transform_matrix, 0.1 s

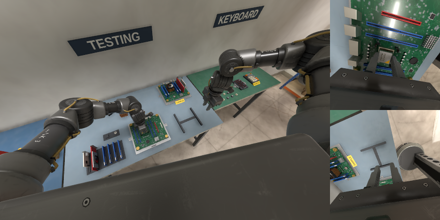R 442 -339 268, 0 0 -100, -99 -13 0, 28. L 472 77 51, 0 0 -100, -98 -20 0, 34. Base. Camera 119 -14 814, 53 -11 -84, -20 -98 0
right matrix: 0.129 -0.992 -0.003 0.442 -0.992 -0.129 0.003 -0.339 -0.003 0.002 -1.000 0.268; gripper: 0.028
left matrix: 0.203 -0.979 -0.001 0.472 -0.979 -0.203 0.000 0.077 0.000 0.001 -1.000 0.051; gripper: 0.034
base: 0.000 0.000 0.000

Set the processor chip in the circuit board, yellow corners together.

right matrix: 0.129 -0.992 -0.002 0.442 -0.992 -0.129 0.003 -0.339 -0.003 0.002 -1.000 0.268
left matrix: 0.203 -0.979 -0.001 0.471 -0.979 -0.203 0.000 0.077 0.000 0.001 -1.000 0.046; gripper: 0.000
